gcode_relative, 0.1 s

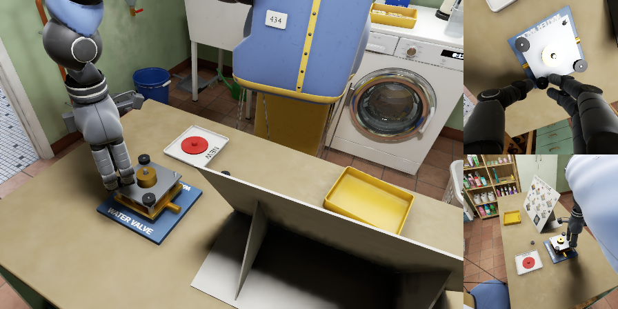R 756 -207 106, 0 0 -100, 60 80 0, 25, tips 0 -24 176, 15 23 178, -15 23 178. Camera 1090 160 552, -71 -25 -66, -36 93 3

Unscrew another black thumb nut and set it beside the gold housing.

G91 G1 X-0.2 Y0.5 Z-1.9 A0.0 B0.0 C-9.3 S24.9
